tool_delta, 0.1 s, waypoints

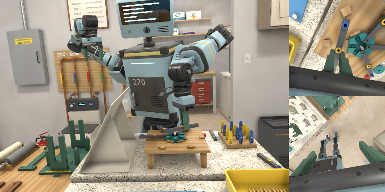R -292 19 1359, 0 100 0, -83 0 56, 110. L 140 288 870, 5 100 -3, -25 5 97, 13. Base. Camera 1336, -1 18 98, 100 6 0

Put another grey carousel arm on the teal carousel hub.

R500501500501500500500 L544518496503499451487 B500500500
